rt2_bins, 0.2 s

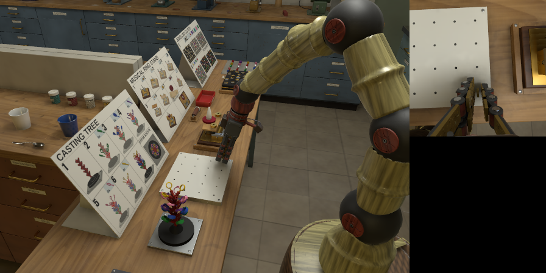R 434 -347 888, 24 0 -97, 0 -100 0, 12. Base. Camera 281 589 1594, 19 -81 -55, -97 -23 0

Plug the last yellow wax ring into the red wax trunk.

0 128 128 128 128 128 128 255 128 128 128
